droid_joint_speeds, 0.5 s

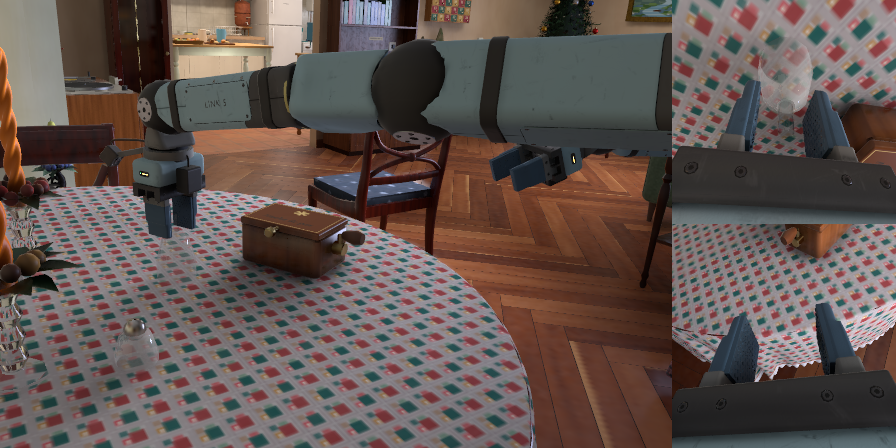R joints 70 17 -83 99 -124 27 16, 567 157 925, 27 88 -38, 96 -29 1, 52. L joints 86 33 -113 16 114 -80 9, 779 644 846, 0 0 -100, 47 -89 0, 40. Torso joints 195. Camera -41 901 1142, 78 -53 -33, -55 -84 4

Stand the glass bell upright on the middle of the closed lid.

[0.00, 0.00, 0.00, 0.00, 0.00, 0.00, 0.00, 0.45, -0.01, -0.01, 0.01, -0.03, 0.00, -0.01, -0.01, 0.92, 0.000]
